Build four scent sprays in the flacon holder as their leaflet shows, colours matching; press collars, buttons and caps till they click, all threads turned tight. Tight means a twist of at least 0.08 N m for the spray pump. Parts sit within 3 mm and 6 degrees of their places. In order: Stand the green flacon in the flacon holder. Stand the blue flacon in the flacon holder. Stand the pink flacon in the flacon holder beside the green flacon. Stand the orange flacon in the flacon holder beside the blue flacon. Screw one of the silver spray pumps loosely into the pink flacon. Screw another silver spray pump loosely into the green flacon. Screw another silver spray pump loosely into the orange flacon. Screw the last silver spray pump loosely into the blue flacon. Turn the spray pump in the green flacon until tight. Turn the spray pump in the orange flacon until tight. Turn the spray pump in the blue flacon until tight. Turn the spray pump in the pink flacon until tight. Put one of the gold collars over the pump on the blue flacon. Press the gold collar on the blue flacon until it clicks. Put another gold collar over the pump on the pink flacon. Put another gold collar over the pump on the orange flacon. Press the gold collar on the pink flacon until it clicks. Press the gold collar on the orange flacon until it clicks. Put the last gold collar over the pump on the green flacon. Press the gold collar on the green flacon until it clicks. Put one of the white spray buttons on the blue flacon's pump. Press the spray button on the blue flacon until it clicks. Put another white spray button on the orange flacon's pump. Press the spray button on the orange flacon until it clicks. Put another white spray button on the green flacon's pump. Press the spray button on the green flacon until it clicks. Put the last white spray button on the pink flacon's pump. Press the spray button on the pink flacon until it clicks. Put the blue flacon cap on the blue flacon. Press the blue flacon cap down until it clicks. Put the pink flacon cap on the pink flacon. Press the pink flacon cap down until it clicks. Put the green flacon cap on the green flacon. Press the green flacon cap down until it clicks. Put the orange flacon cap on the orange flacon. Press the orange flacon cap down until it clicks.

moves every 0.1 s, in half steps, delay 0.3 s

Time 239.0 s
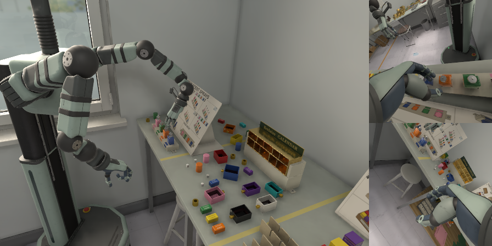C527 R443653427500600500582500557048t513509605i520569605m506570605r492533555e429542419 L486649539482591537538471588029t513482605i520440605m505440605r491466555e453557547

L519488484538438497500
L517490482536436495500
L516490481536436495500
L514490481534434493500
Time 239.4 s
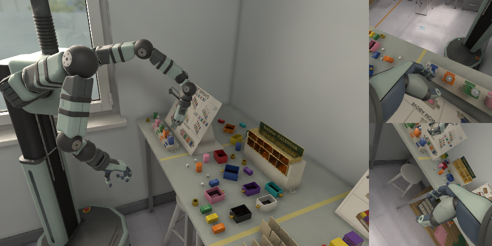C527 R442653427500600500582500557048t513509605i520569605m506570605r492533555e429542419 L490647536462578549498446584029t513482605i520440605m505440605r491466555e452555542

L513490483531434491500
L511492483531434491500
L509494483531434491500
L507496485529432491500
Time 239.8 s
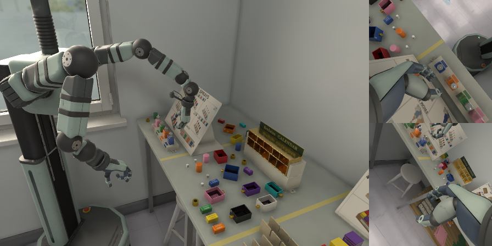C527 R442653427500600500582500557048t513509605i520569605m506570605r492533555e429542419 L493645532442569544460429558029t513482605i520440605m505440605r491466555e451554537

L507496485527434490500
L505498486527434488500
L501500488529434487500
L499500490527432488500
